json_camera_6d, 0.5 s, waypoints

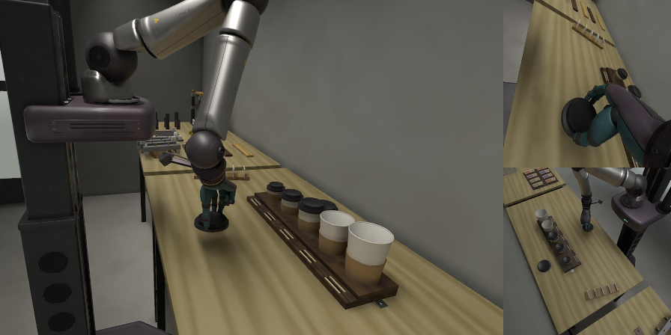R -102 126 795, -7 95 30, 20 -28 94, 70, tips 15 4 124, 24 90 125, 6 89 125, -10 41 62, -22 40 56. Base. Camera 448, 7 -95 -30
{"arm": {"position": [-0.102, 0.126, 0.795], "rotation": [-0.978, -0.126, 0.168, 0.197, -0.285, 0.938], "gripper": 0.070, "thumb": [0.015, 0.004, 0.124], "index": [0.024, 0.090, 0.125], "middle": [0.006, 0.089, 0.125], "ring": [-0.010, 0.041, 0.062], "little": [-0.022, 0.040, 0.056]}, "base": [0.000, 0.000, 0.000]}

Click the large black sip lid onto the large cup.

{"arm": {"position": [0.029, 0.091, 0.772], "rotation": [-0.923, -0.182, 0.339, 0.377, -0.253, 0.891], "gripper": 0.067, "thumb": [0.015, 0.006, 0.124], "index": [0.024, 0.088, 0.125], "middle": [0.006, 0.088, 0.125], "ring": [-0.010, 0.041, 0.064], "little": [-0.021, 0.039, 0.058]}, "base": [0.000, 0.000, 0.000]}
